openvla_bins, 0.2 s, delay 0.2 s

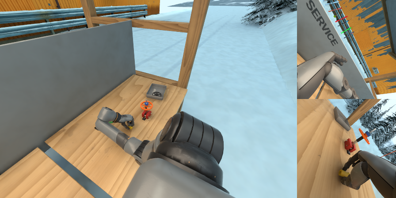R -133 197 828, 20 83 52, 82 -43 37, 8, tips 15 30 123, 25 63 125, 6 45 66, -13 42 58. L -577 148 -54, 18 -71 68, 93 -10 -34, 96, tips 17 13 122, 29 -106 123, 6 -107 125, -18 -107 121. Base. Head -62 41. Camera 706, 0 -76 -65

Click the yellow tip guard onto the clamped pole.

129 126 125 142 117 139 99 128 125 128 128 129 128 128 128 129 128 128 130 128 128 128 128 128 128 255 128 128 128 128 128 128 128 128 128 128 128 128 128 128 128 128 128
